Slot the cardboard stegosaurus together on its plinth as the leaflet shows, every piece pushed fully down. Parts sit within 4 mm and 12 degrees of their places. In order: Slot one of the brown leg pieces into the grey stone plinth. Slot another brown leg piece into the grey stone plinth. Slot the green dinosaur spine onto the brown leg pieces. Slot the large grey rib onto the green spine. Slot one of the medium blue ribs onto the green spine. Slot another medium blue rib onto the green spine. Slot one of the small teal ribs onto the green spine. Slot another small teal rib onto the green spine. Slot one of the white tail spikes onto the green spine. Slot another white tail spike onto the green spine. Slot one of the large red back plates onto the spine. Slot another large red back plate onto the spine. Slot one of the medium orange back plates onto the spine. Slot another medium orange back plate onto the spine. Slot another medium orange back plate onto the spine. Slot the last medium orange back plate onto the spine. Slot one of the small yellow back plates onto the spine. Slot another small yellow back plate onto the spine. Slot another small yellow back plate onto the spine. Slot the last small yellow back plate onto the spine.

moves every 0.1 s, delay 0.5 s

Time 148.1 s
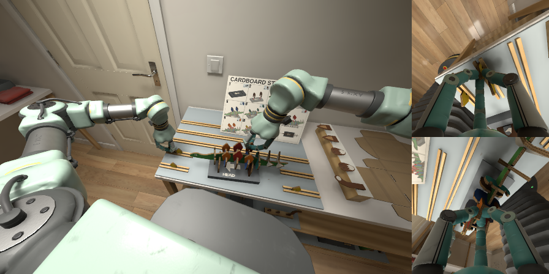C548 R543602331484599504484502401001t500489645i505505644m495505644e609539286 L455633352500600500521500598003t500511646i506494644m493494645e392563322

R500500499 Lm515515487
hold
Li486516487m514515487
Lm514516487
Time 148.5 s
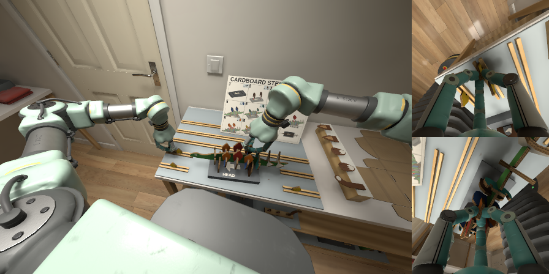C548 R543606331484599504483502401001t500489645i505505644m495505644e609542287 L455633352500600500521500598002t500510646i506494644m494494644e392563322

Rt500518489i479487483m520487484 L501497499
R501499498t500506497i492495496m507495496 L501489498
R501498498t500499500i501500500m499500500 L503478498
Rt500498500i502501500m498501500 L511463496500499500500t500479487i487516488m513516488
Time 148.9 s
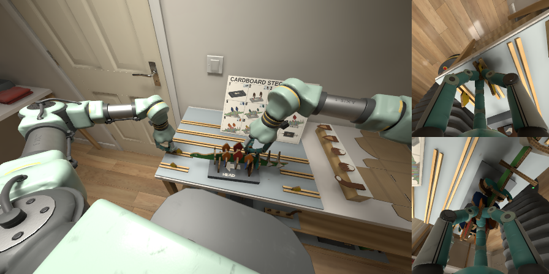C548 R543607331484599505483502401001t500489645i505505644m495505644e609542287 L455633352500600500521500598002t500510646i506494644m494494644e392563322

Rt500498500i503502500m498502500 L522452493500498499500
Rt500497500i503502500m497502500 L536449489500496499500
Rt500494500i508503501m493503501 L547452486499495499500
Ri508503501m492503501 L555458483499494499500i488516489m512516488
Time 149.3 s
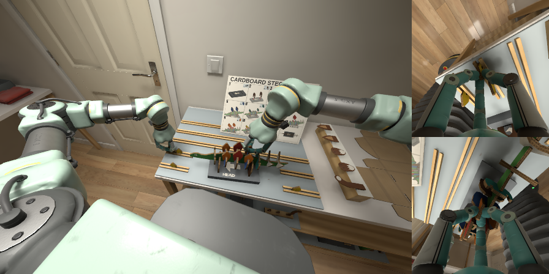C548 R543607331484599505483502401002t500488645i505505644m494505644e609542287 L455632352500600500521500598002t500511646i506495644m494495644e392562322

R500498499t500497501i507503502m493502502 L559462482499494499500
R500490498i504502501 L561467481499494499500
R500481497i503501501m498501501 L563471480499494499500
R503470496 L564475480499494499500i489517490m511517489
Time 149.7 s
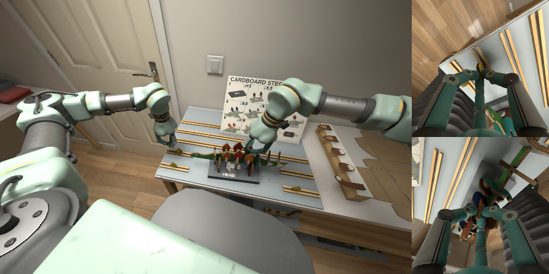C548 R543607331484599504483502401009t500485646i508507645m492507645e609542287 L461619350501600500519499598002t500511646i506495644m494495644e394558325

R507466494500500499500 L564480480499494499500t500480488i482513485m518512485
R517471488 L559487482
R527480482499501498500 L550495484
R540494475499501497500 L533504489500499499500
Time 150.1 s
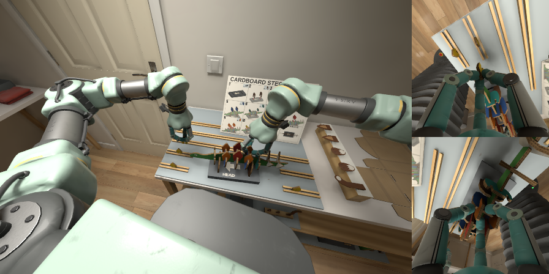C548 R543606331484599504483502401023t500480647i516510646m484509646e609542287 L480606345502600500512500599002t500511646i506495644m494495644e409554335

R548505470499502496500 L518510494
R552515467499501495500 L506510497
R552521467498502495500
R551526468498501495500
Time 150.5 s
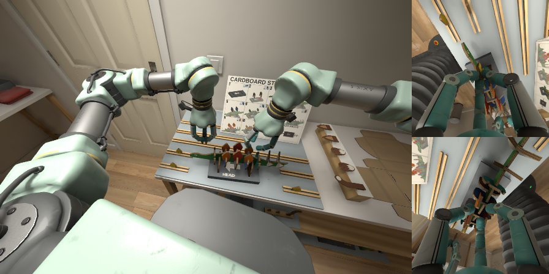C548 R545596330485599504483502401024t500480647i517510647m483510647e610535284 L501599338503600499506501600002t500511646i505494644m494494644e430551342

R550530469498502495500
R548534470498501495500
R545537471498502495500
R540542474498501495500
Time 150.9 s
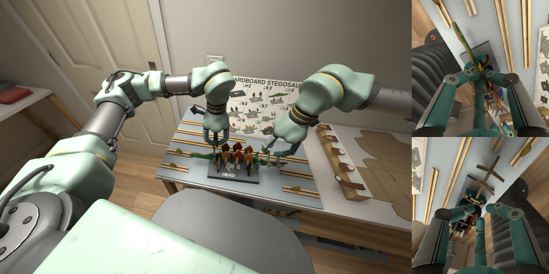C548 R559597321488599504482502402024t500480647i517510647m483510647e620534274 L509601336503600498505501600002t500511646i505494644m494494644e438553344

R534546478499501495500
R524547485e506522489
R513544491
R505535496
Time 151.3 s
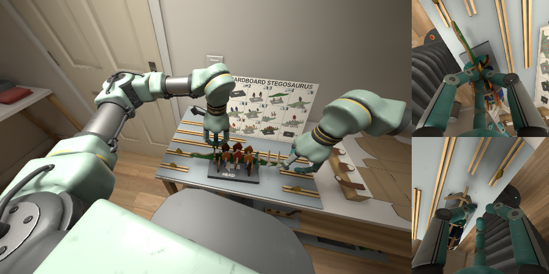C548 R577607311494600502480501402024t500480647i517510647m483510647e630539261 L510602336504600498505501600002t500511646i505494644m494494644e438554344

R501525498
R499514499
hold
Lm517513486
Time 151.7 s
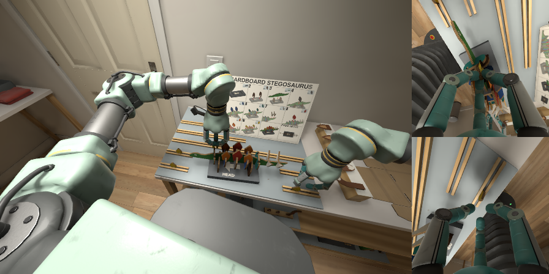C548 R590622303499600500479500402024t500480647i517510647m483510647e636546252 L509602336504600498505501600002t500511646i505494644m494494644e438554344

hold
hold
hold
hold
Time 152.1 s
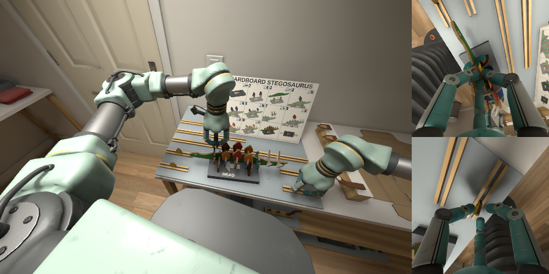C548 R591632302499600500479500402024t500480647i517510647m483510647e636551252 L509601336504600498505501600002t500511646i505494644m494494644e438553344

R498498500 L498500500
L497500500
hold
L498499499
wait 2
L500500499501500501500
L500502499502500502500
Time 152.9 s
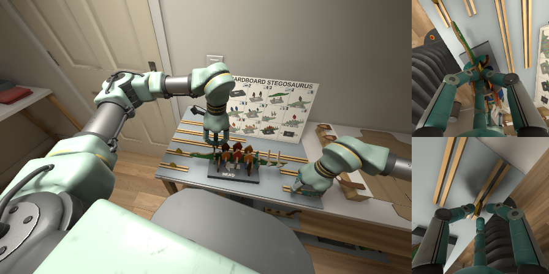C548 R591632302500600500479500402024t500480647i517510647m483510647e636551252 L509601336504600498505501600002t500511646i505494644m494494644e438554344

L500504499
L499506499
L499506499
L499508499
L499510499
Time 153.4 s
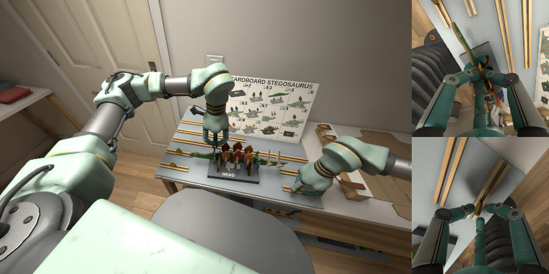C548 R591632302500600500479500402024t500480647i517510647m483510647e636551252 L509602336504600499505501600002t500511646i505494644m494494644e438554344

L499513499
L499514499
L499514499
L499509499
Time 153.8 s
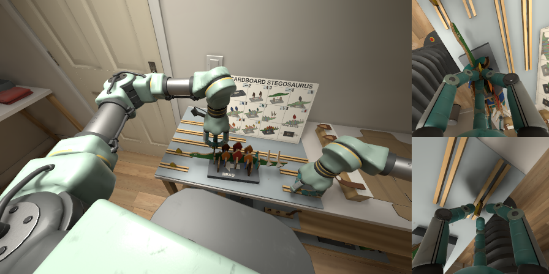C548 R591632302500600500479500402024t500480647i517510647m483510647e635551252 L509604336502600500505500600002t500511646i505494644m494494644e439554344

hold
L499500499
hold
hold
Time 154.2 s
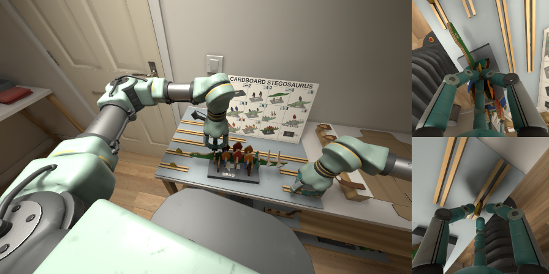C548 R591632302500600500479500402024t500480647i517510647m483510647e636551252 L509608336502600500505500600002t500511646i505494644m494494644e439557344

hold
hold
L499499499t500490495i491507494m509507494
L499498499t500499500i499500500m501500500
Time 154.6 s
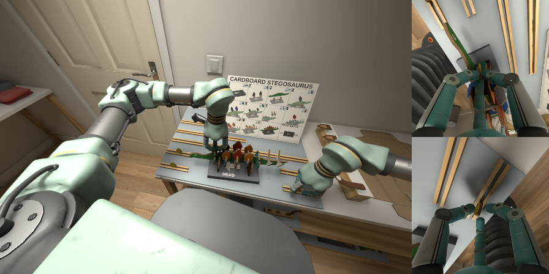C548 R591632302500600500479500402024t500480647i517510647m483510647e636551252 L509610336502600500505500600002t500511646i505494644m494494644e439558344

Lt500502500i501499500m499499500
Lt500503500i502499500m498499500
Lt500503499i503499499m497499499
Lt500506499i507497500m494498500
Lt500506500i508497502m493497502
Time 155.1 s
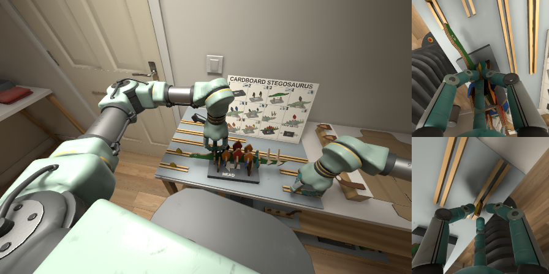C548 R591632302500600500479500402024t500480647i517510647m483510647e636551252 L509610336502600500505500600002t500511646i505494644m494494644e438558344

L499498499i507498502m493498502
L499492499i505499502
L496486498m497499501
L485483496500501500500
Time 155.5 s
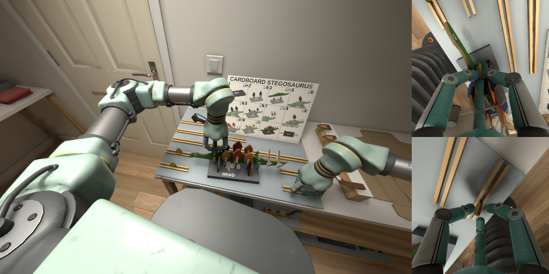C548 R591632302500600500479500402024t500480647i517510647m483510647e636551252 L509610336502600500505500600008t500514647i508493644m492493644e438558344

L470485494500502500500
L454493492500503500500m499500500
L443501492500505501500
L438509491500506501500i501500500
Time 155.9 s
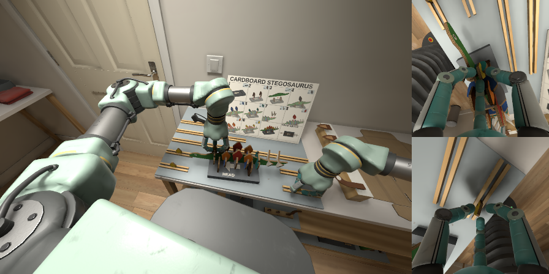C548 R591632302500600500479500402024t500480647i517510647m483510647e636551252 L509610336502600500505500600022t500520646i515491646m485491646e438558344

L437515491500507501500
L439521490500507501500
L442526491500507502500
L448533491500506502500
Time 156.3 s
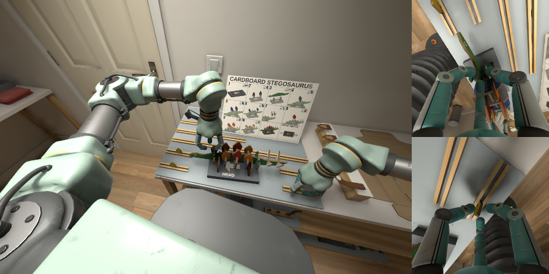C548 R591632302499600500479500402024t500480647i517510647m483510647e635551252 L501605335502600500507500600024t500520647i517490646m483490646e431555343

L455539493500505501500
L467542494500504501500
L479541496
L491533497
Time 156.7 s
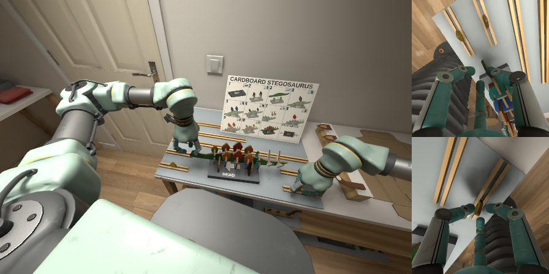C548 R591632302500600500479500402024t500480647i517510647m483510647e636551252 L481610332501600500514499599024t500520647i517490646m483490646e410556336

L497524498
L500513499
hold
hold
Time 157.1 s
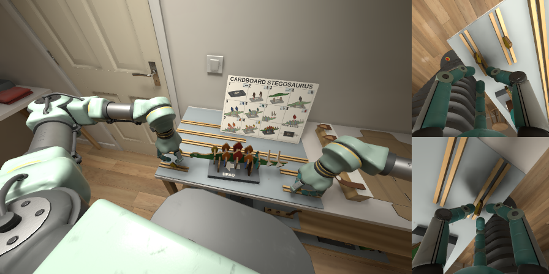C548 R591632302500600500479500402024t500480647i517510647m483510647e636551252 L465622330500600500521500598024t500520647i517490646m483490646e395561326

hold
hold
hold
hold
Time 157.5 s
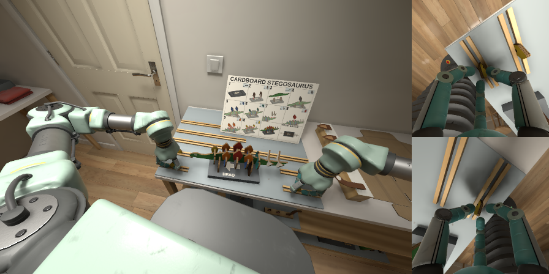C548 R591632302500600500479500402024t500480647i517510647m483510647e636551252 L462632329499600500522500598024t500520647i517490646m483490646e393565323

L501498499
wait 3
L500499500t500496500i496502500m503502500
L500499501t500495500m504502500
Lt500495500i496502500m504502500
Lt500495500i496502500m504502500
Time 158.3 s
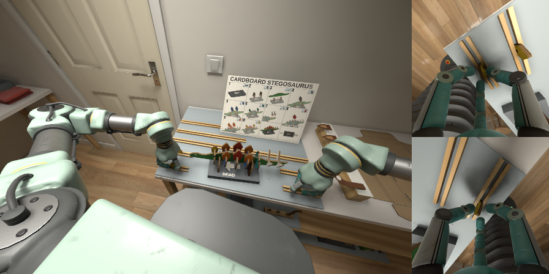C548 R591632302500600500479500402024t500480647i517510647m483510647e636551252 L463633329499600500521500598024t500520647i517490646m483490646e393566324

Lt500495500i496502500m504502500
Lt500495500i496502500m504502500
Lt500499500i499501500m501501500
Lt500490494i487508492m513508492
Lt500481488i476514482m523514482
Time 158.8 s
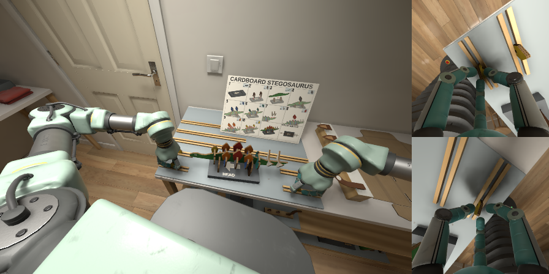C548 R591632302500600500479500402024t500480647i517510647m483510647e636551252 L463633330499600500521500598016t500515647i514492647m486492646e394566324

L500498499t500479486i475515480m525515480
L500497499t500478487i480515484m520515484
L500493499t500476485i479517482m521516482
L501486499t500475484i478518480m522517480
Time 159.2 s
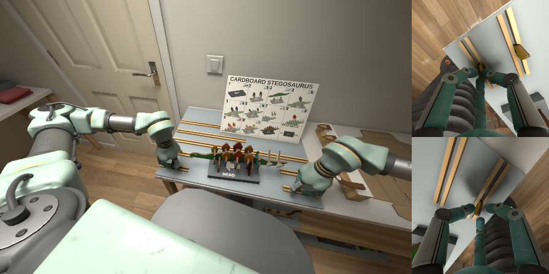C548 R591632302500600500479500402024t500480647i517510647m483510647e636551252 L463632330499600500521500598010t500512647i511493647m489493647e394566324

L504478498t500476484i475517478m524516478
L517469497500499500500t500477485i476516479m524516479
L532462497500498500500
L546458496499497500500m523516480
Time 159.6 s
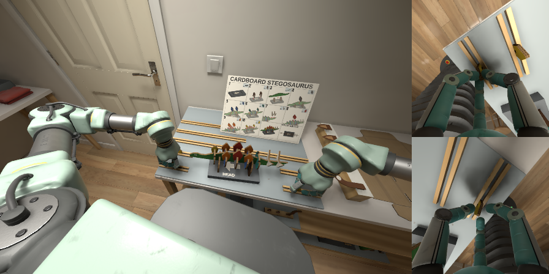C548 R591632302500600500479500402024t500480647i517510647m483510647e636551252 L463632330499600500521500598002t500510645i505494644m494494644e394566324

L554458495499497500500
L557460494499497500500
L559462493500496500500
L559464494500496499500
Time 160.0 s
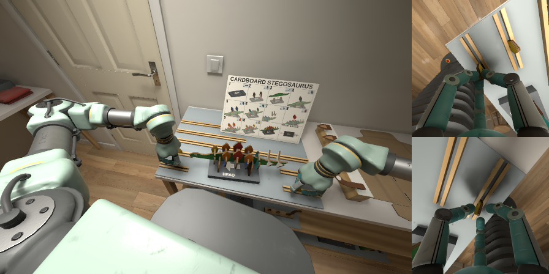C548 R591632302500600500479500402024t500480647i517510647m483510647e636551253 L466625330500600501521500598001t500510645i505494644m495494644e395563325

L558466494500496499500
L552472495
L544479495500498500500i477516480
L529492496
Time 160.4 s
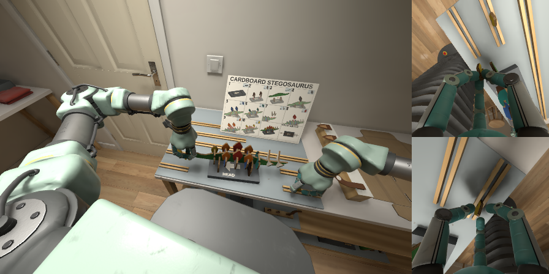C548 R591632302500600500479500402024t500480647i517510647m483510647e636551252 L483611328500600500518500598001t500510645i505494644m495494644e411559336

L515503498
L504507499
L500505499
hold
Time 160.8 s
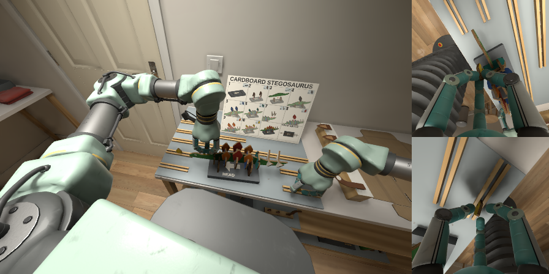C548 R591632302500600500479500402024t500480647i517510647m483510647e636551252 L502601327500600500514500599001t500510645i505494644m495494644e433553343

hold
hold
hold
hold
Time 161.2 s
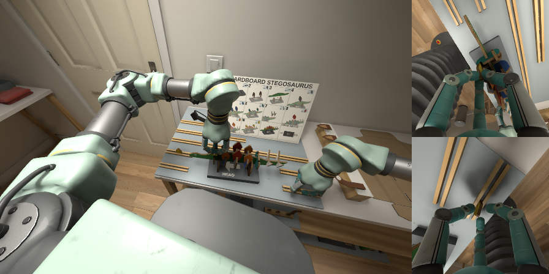C548 R591632302500600500479500402024t500480647i517510647m483510647e635551252 L508601326500600500513500599001t500510645i505494644m495494644e441553345

L497499499
hold
hold
L499499499
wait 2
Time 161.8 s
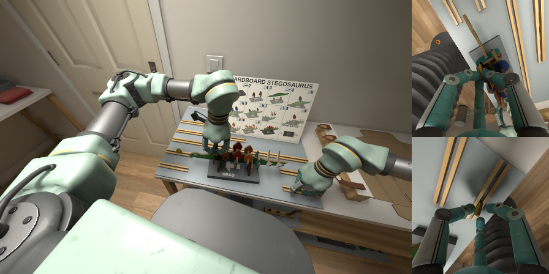C548 R591632302500600500479500402024t500480647i517510647m483510647e636551252 L508601326500600500513500599001t500510645i505494644m495494644e442553345

R499499500500501499500t500505500i496497500m504497500 L500501499501498499500
R499499501500502499500 L500503499501495499500
Rt500506500i496497500m504497500 L500505499
Rt500506500i495497500m505498500 L500506499
Rt500505500i495498500m505498500 L500507499
Rt500502500i497499500m503499500 L499508499
Rt500510494i487493492m512492492 L499510499
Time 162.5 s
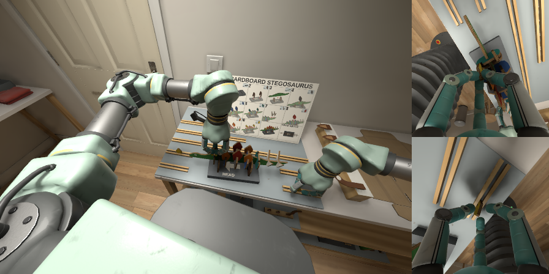C548 R591632302500600500479500402023t500481647i517510647m483510647e635551252 L508601326500600500512500599001t500510645i505494644m495494644e441553345

Rt500519488i478486483m522486483 L499513499
Rt500519488i479486483m521486483 L499515499
Rt500519489i484487488m517486487 L499514499
Rt500522487i482485486m519485485 L499509499
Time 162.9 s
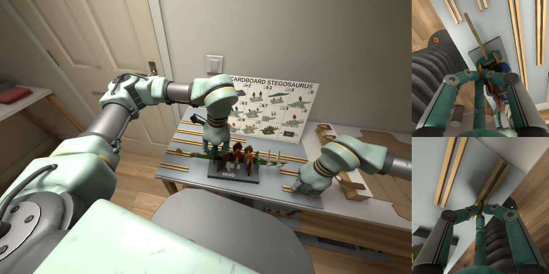C548 R591632303500600500477500403011t500488647i512507647m488507647e635551253 L508604326501600500508499600001t500510645i505494644m495494644e441555345

Rt500523486i481484484m520484483 L499504499
Lt500478486
Rt500521487i483484485m518484484 Lt500477485i476517479
Rm517484485 Lm524516479
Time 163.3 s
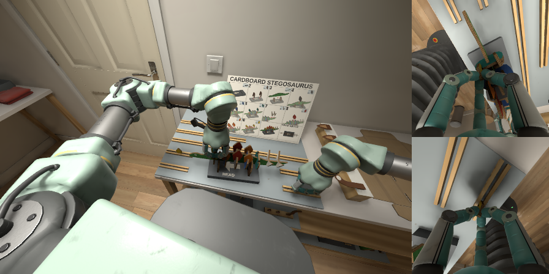C548 R591632303500600500477500403002t500489646i506506644m494506644e635551253 L508608326501600500508500600001t500510645i505494644m495494644e441558344

Rt500520488i484484486m516484486
Ri485484487
Rm515484487 L499500499
Ri486484488 L499498499
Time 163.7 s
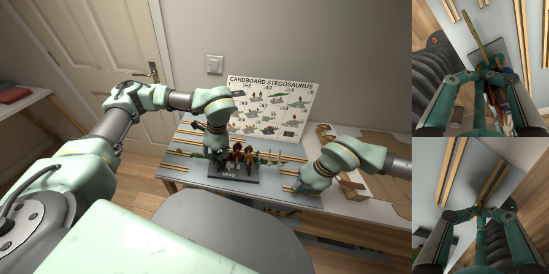C548 R591632303500600500477501403002t500490646i506505644m494506644e635551253 L508610326501600501508499600001t500510645i505494644m495494644e441559344

L499494499
L499489499
Ri487484488m513484488 L499484499
L499482499
Rt500520488i489484489m512484489 L499482499
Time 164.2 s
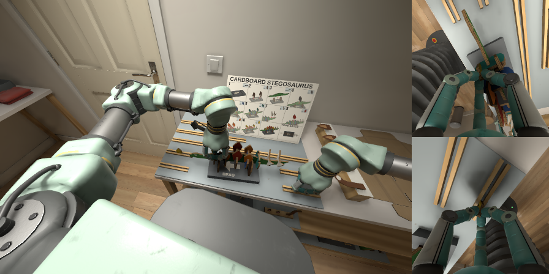C548 R591632303500600500477500403002t500489646i506505644m494505644e635551253 L508610326501600501508499600001t500510645i505494644m495494644e441559344

L500484499
L500488499
Ri490485490m511484489
hold
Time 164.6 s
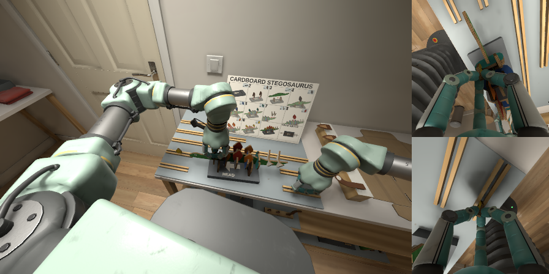C548 R591632303500600500477500403002t500489646i506505644m494505644e635551253 L508607326501600500508499600001t500510645i505494644m495494644e441558344

hold
Rm510484490 L499501499501502501500
Ri491484491 L499502499501504501500
Rt500519489i483489486m518489486 L499504499
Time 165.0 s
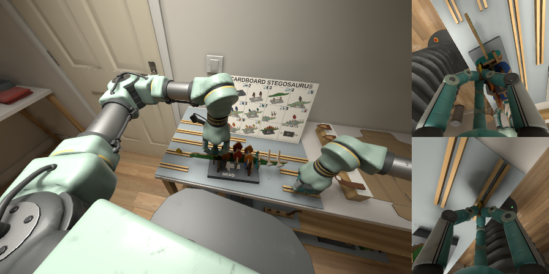C548 R591632303500600500477500403002t500489646i506505644m494505644e635551253 L508602326501600501508499600001t500510645i505494644m495494644e441554345

L499505499
L499506499
L499507499
L499510499
Ri483487486m518487486 L499513499
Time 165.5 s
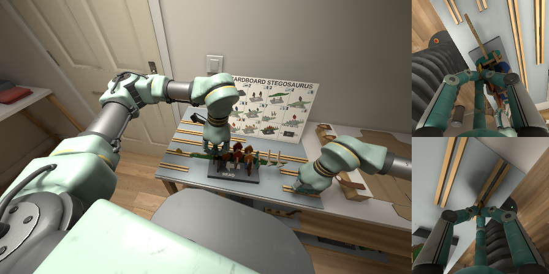C548 R591632303500600500477500403002t500489646i506505644m494505644e635551253 L508603326500600501510499599001t500510645i505494644m495494644e442554345

L499514499
L499513499
L499508499
hold
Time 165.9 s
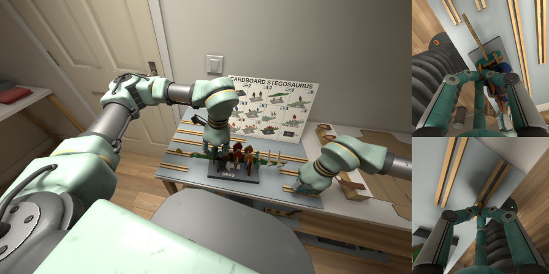C548 R591632303500600500477500403002t500489646i506505644m494506644e635551253 L508605326500600501512499599001t500510645i505494644m495494644e442555345

hold
Lm524517479
Li476517478
hold
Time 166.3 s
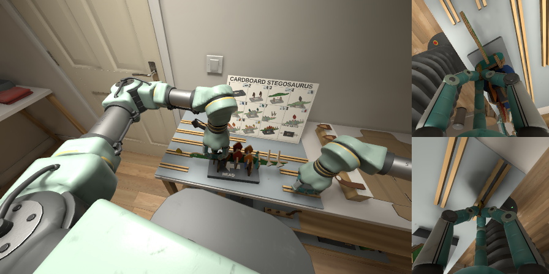C548 R591632303500600500477500403002t500489646i506505644m494505644e635551253 L508610326500600501512499599001t500510645i505494644m495494644e442558344

hold
L499500499
L499498499
Rm517486486 L499494499
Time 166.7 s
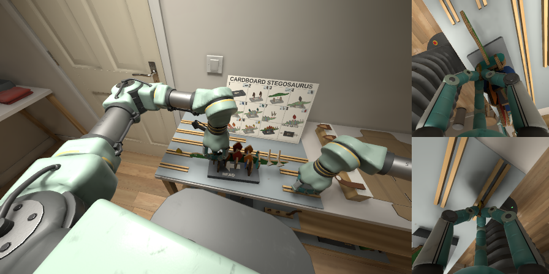C548 R591632303500600500477500403002t500489646i506505644m494505644e635551253 L508610326500600501512499599001t500510645i505494644m495494644e442559344

L499488499
L499484499
L499482499
L499483499
L499483499
L499488499
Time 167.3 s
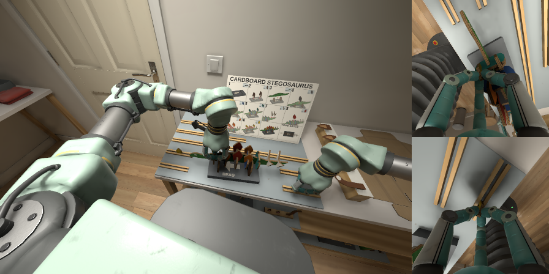C548 R591632303500600500477500403002t500489646i506505644m494505644e635551253 L508610326500600501512499599001t500510645i505494644m495494644e442558344

hold
hold
hold
L500500500
